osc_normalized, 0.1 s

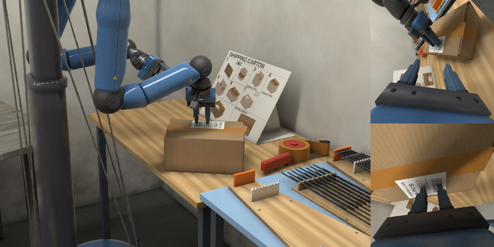R 381 -147 147, 20 32 -93, -85 53 0, 28. L 325 0 237, 47 -73 -50, -46 28 -84, 60. Base. Camera -493 -1852 821, 40 85 -34, 90 -43 0

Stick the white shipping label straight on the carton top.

[0.002, 0.000, 0.055, 0.000, 0.000, 0.000, -0.28, 0.000, 0.000, 0.000, 0.000, 0.000, 0.000, -0.28, 0.000, 0.000, 0.000]
